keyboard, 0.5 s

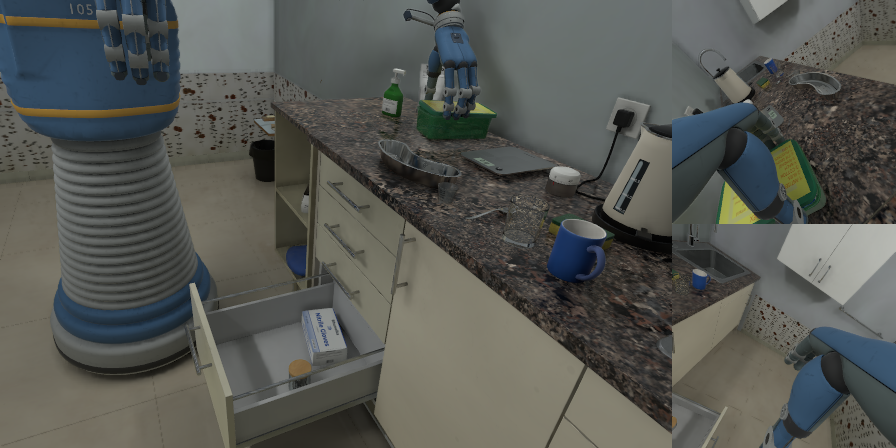R -310 133 790, 0 100 0, 39 0 -92, 154, tips 26 -17 196, 37 167 199, 7 168 200, -22 168 194. L 339 302 1342, -2 100 2, -24 -2 97, 130, tips 26 3 198, 37 -152 200, 7 -153 200, -22 -153 194. Camera 1264, 3 48 87, 100 -7 0

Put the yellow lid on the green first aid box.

R> a1 L> a8 f1 w5 x15
